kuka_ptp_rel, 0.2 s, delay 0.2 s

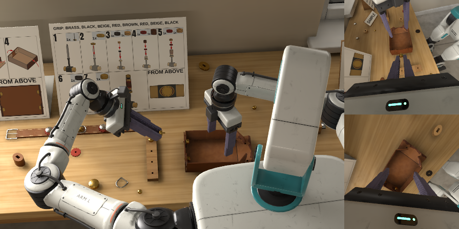R joints 80 7 -81 76 78 -95 140, 483 15 79, 0 0 -100, -94 -33 0, 88. L joints 71 53 -73 77 123 -79 -79, 505 201 118, -9 -70 -71, -99 12 0, 13. Torso joints 334. Base. Camera -490 271 1407, 63 -7 -77, -14 -99 -2

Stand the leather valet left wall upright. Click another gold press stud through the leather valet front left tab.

R: PTP_REL {A1 0.75, A2 3.81, A3 -1.27, A4 3.90, A5 1.11, A6 1.53, A7 -19.16}
R: GRIP(67.6)
L: PTP_REL {A1 -0.92, A2 -3.36, A3 -1.75, A4 3.17, A5 -2.72, A6 5.53, A7 4.82}
L: GRIP(0.2)
SET_torso({t1 1.0})
